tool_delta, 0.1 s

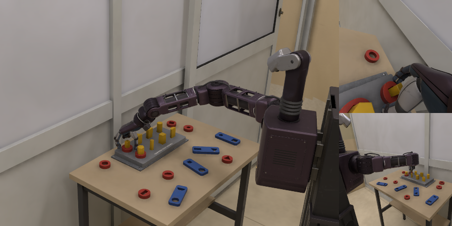R -123 1008 1716, 0 100 0, -99 0 14, 53, tips 12 6 105, 20 72 105, 5 71 105, -8 35 50, -18 34 44. Base. Camera 1051, 2 44 90, 100 -5 0

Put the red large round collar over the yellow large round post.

R506504467500500500503t500499500i500502500m500502500r500499504l500499503
